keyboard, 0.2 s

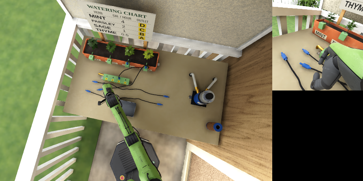R -253 1178 184, -32 95 -3, -16 -2 99, 15, tips 17 26 107, 17 69 108, 6 43 75, -10 41 66. Base. Camera 1234, -1 99 16, 100 1 0

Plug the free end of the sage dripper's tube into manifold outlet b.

> d2 f7 w11 e2 j1 z2 thumb 0 -2 0 index 0 -3 0 middle 0 1 0 ring 0 -1 0
